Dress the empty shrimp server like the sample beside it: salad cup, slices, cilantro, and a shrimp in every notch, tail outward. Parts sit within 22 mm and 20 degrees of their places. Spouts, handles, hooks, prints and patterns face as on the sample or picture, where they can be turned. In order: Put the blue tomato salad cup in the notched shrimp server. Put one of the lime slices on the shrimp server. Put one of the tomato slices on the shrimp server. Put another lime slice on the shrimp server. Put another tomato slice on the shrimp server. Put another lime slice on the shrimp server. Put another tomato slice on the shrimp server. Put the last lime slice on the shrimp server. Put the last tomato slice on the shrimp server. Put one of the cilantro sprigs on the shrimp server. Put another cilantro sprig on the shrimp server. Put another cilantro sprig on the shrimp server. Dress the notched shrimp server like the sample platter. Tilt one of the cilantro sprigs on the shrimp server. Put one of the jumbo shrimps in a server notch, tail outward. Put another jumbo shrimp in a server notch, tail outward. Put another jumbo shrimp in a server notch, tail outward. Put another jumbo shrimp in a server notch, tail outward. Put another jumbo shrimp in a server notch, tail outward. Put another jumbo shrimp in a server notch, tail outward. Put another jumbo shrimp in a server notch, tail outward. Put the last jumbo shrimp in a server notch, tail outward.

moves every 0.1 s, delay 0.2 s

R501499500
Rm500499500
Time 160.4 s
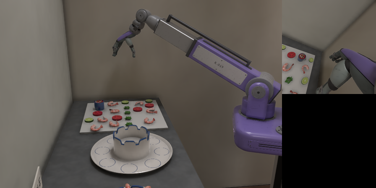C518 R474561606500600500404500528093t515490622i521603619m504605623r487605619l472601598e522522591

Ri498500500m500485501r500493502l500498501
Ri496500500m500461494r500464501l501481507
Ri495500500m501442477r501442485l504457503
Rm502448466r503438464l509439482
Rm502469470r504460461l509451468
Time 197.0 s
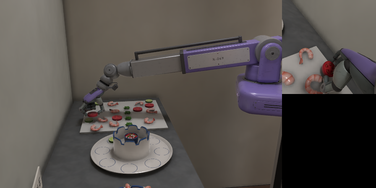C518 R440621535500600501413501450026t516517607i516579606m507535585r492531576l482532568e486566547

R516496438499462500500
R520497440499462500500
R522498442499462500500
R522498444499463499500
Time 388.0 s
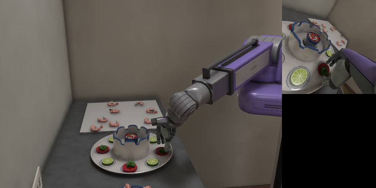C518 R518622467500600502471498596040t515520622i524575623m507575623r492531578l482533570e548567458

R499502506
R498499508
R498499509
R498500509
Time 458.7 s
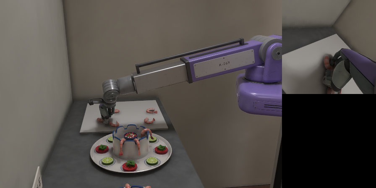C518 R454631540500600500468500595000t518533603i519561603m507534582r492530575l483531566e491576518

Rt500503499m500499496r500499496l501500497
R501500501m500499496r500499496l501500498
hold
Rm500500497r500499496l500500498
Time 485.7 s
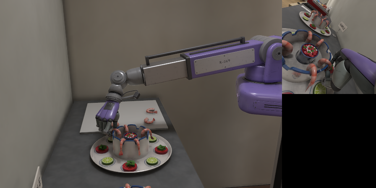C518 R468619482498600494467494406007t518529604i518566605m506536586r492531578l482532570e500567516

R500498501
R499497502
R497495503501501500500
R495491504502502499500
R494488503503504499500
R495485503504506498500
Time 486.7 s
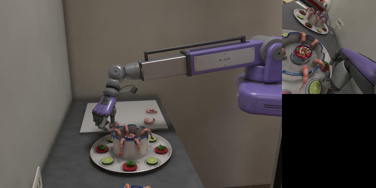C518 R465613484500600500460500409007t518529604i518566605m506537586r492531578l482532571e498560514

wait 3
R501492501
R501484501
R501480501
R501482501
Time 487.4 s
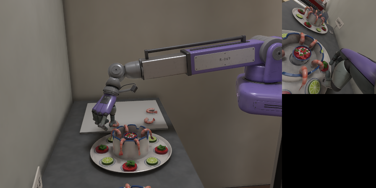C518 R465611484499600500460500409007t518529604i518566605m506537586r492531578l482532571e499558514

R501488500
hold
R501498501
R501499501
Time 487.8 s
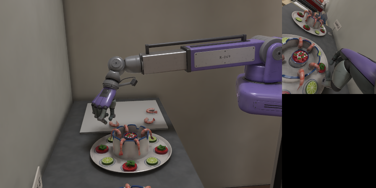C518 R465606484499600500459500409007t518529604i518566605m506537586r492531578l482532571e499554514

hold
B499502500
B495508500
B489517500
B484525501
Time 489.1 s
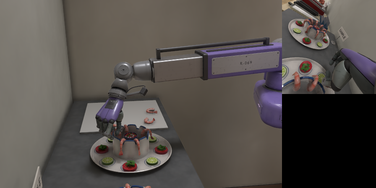C518 R476606445499600500460500408007t518529604i518566605m506537586r492531578l482532571e510554473

B476538501
B480532501
B485525500
B490516500
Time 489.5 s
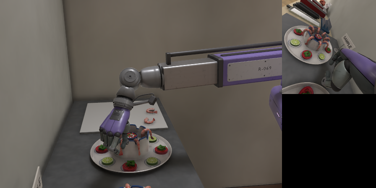C518 R483606423499600500460500408007t518529604i518566605m506537586r492531578l482532571e516554454

B495507500
hold
hold
hold
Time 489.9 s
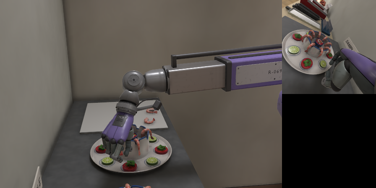C518 R485606418499600500460500408007t518529604i518566605m506537586r492531578l482532571e518553449

hold
hold
hold
R502491508t500499500i500501500
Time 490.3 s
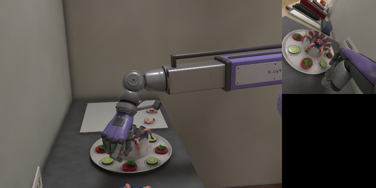C518 R484606418499600500460500408007t518529604i518566605m506537586r492531578l482532571e518554449

R503484517500502500500t500498500i500502500
R506484534500504500500
R509489548500507500500
R510494560500509500500
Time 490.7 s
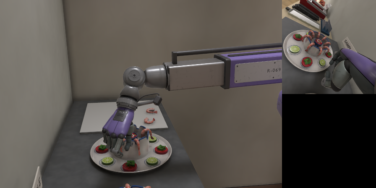C518 R485602424499600500458500409009t518528604i518568605m506537586r492531578l482532571e519550454

R511496565500511500500
R511498567500512500500
R511499567500513500500
R511500567501514500500
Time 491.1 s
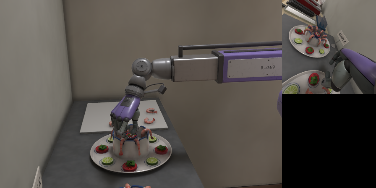C518 R489600449499600499446499416010t518527604i518568605m506537586r492531578l482532571e527549473

R511499567501515500500
R511499568501516499500
R510499568501517499500
R510500567501517500500
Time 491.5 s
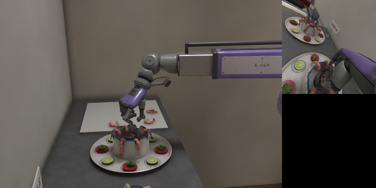C518 R493600475499600500430499428010t518527604i518568605m506537586r492531578l482532571e535549493

R510500567501517500500
R511500567500517500500
R511501567500517500500
R511504567501517500500
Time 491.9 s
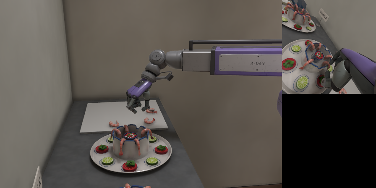C518 R497600501500600499416500446010t518527604i518568605m506537586r492531578l482532571e542549510

R510508567501517500500
R510512566501516500500
R510516565501516500500
R510521564501515499500
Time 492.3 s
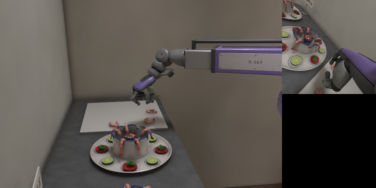C518 R500603527500600499406499466010t518527604i518568605m506537586r492531578l482532571e548552527

R509524563501514500500
R509525561501513500500
R509526557501511500500
R507523550501509500500
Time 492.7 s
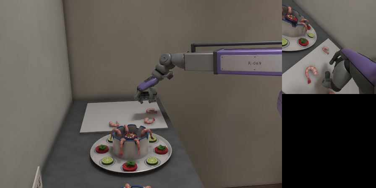C518 R504612551500600500401500485010t518527604i518568605m506537586r492531578l482532571e551559544

R506520541500507500500
R505516530500505500500
R504513520501503500500
R502508511
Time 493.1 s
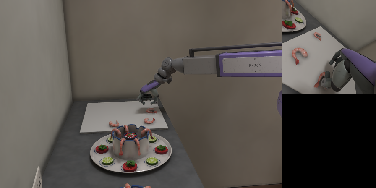C518 R506621568500600499400500495010t518527604i518568605m506537586r492531578l482532571e553566557

hold
hold
hold
hold
hold
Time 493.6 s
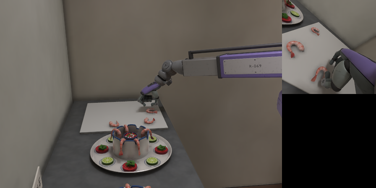C518 R507623571500600500400500496010t518527604i518568605m506537586r492531578l482532571e553568559

hold
R500499499
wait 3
R500506498
R499512496
R499516496500499500500
R500516497
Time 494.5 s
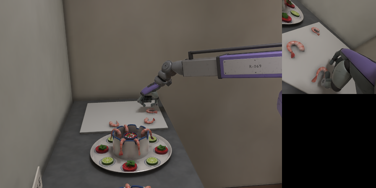C518 R506625570500600500400500496010t518527604i518568605m506537586r492531578l482532571e552570558

R501514498
R501510499
R501505500
hold
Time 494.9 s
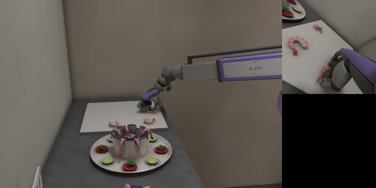C518 R506631569500600500400500495010t518527604i518568605m506537586r492531578l482532571e552575558

hold
Rt500504500i500497500
Rt500505500i500496500
Ri500496500
Ri500496500
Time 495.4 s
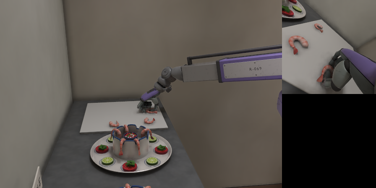C518 R506631569500600500400500495006t518530604i518566605m506537586r492531578l482532571e552575558

Rt500502500i500500501
Ri500501500
Rt500503500
Rt500503500
Rt500503500
Rt500503500
R500500500
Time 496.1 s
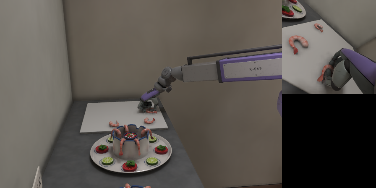C518 R506631569500600500400500495001t517535605i518565605m506537586r492531578l482532571e552575558

hold
Rt500502499
hold
Rt500502499
Rt500500499
Ri500498500m500499499r500500498l501500499
Rt500502498i500496499m500498496r500499496l502499496
hold
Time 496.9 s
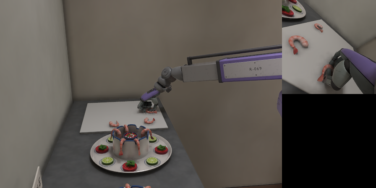C518 R506631569500600500400500495000t517536604i518565604m506537586r492531578l482532570e552575558

Rt501503499m500498496r500499496l502499496
Ri501497499m500498496r500499496l501499496
Rm500498496r500499496l501499496
Rm500499496r500499496l501500497
Ri500497499m500499496r500499496l501500497
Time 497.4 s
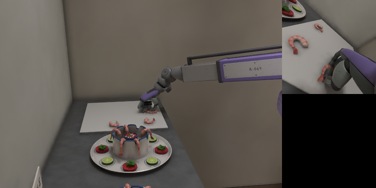C518 R506631569500600500400500495000t517536603i518563604m507534581r492530573l483530564e552575558

Rm500499496r500499496
hold
R501496499t500503499m500500497r500500496l500501499
R500491499
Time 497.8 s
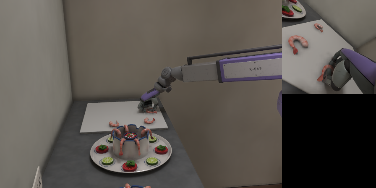C518 R506631569500600500400500495000t518536603i518563604m507532576r492529569l484530560e552575558

R499482494500501500500
R496475487500502500500t500503498i500497499m500500499r499500497l501500500
R492468473500506500500m500500499
R487464460500511500500
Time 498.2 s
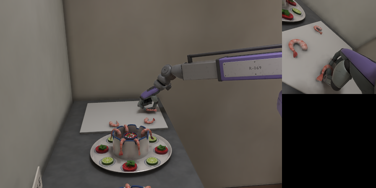C518 R506626567500600500400500496000t517537603i518562604m507532574r492529567l483531559e552570555

R483463449500515500500t501503499
R481466443499518500500r500501498
R480471439500520500500
R480477437500522501500
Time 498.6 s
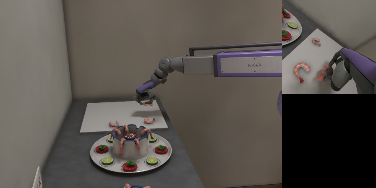C518 R498611546501600500402501518000t518537604i518562604m507532573r492529566l483531558e548559535

R479484435500523501500
R478490434499524501500
R478495433499525500500
R478498434499524500500
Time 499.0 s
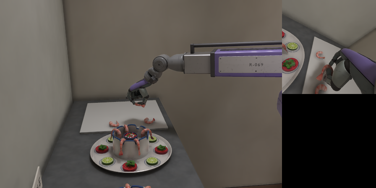C518 R490605521500600500412500547000t518537604i518562604m507532573r492530566l483531558e542553507

R479499434500523500500
R479499435500522501500
R479499436499521501500t500504498l500500501
R479499439499519500500
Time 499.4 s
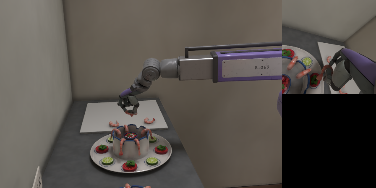C518 R481605494500600501431500572000t518537604i518562604m507532573r492530566l483531558e530553479

R482500445499515500500
R485501454500511500500
R490502467500507500500
R493503477499504500500
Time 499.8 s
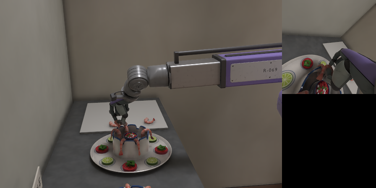C518 R475605475500600500445499583000t518537604i518562604m507532573r492530566l482530559e519553457

R497502489499502500500
hold
hold
hold
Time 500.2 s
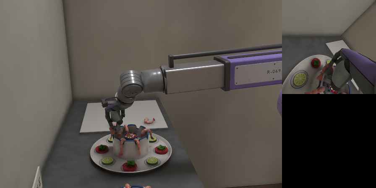C518 R473606469500600500448500586000t518537604i518562604m507532573r492530566l482530559e516554451

R501499501
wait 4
R502499502
hold
hold
hold
R501505500500496500500
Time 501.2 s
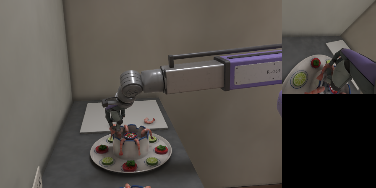C518 R473606470500600500448500585000t518537604i518562604m507532573r492530566l482530559e516554451

R501511500500493500500
R502513501500494500500
R501510501500497500500
R501506501
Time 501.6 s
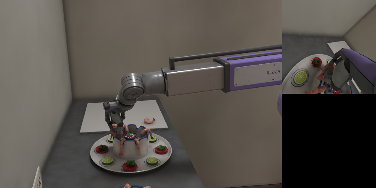C518 R473610469500600500442500582000t518537604i518562604m507532573r492530566l482530559e517557452

hold
hold
hold
Rt500502499i500498500r500500499
